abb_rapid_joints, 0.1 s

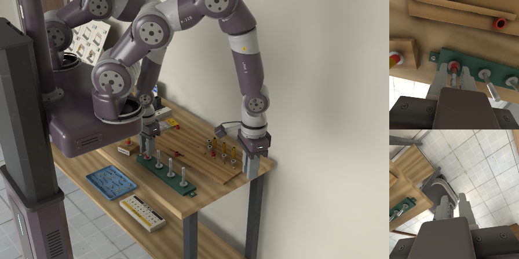R joints 42 39 10 116 0 15 -22, 320 -420 979, 0 1 -100, -34 -94 0, 20. L joints -28 59 35 101 0 -15 37, 286 70 799, 0 0 -100, 16 -99 0, 27. Torso joints 834. Base. Camera -435 -1180 1749, 51 69 -52, 80 -60 0
T_ROB_R: MoveAbsJ [41.7,39.3,10.5,115.5,0.4,15.0,-22.2], vmax, fine, tool0;
T_ROB_R: g_MoveTo 19.8;
T_ROB_L: MoveAbsJ [-27.6,58.8,35.4,101.0,0.0,-15.1,37.1], vmax, fine, tool0;
T_ROB_L: g_MoveTo 26.8;
Set_torso [834.5];
Set_base [0.0,0.0,0.0];

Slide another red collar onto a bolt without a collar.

T_ROB_R: MoveAbsJ [41.7,39.2,10.5,115.6,0.5,15.0,-22.3], vmax, fine, tool0;
T_ROB_L: MoveAbsJ [-27.4,50.7,35.1,107.5,0.1,-13.1,36.0], vmax, fine, tool0;
Set_base [-0.2,0.1,0.0];
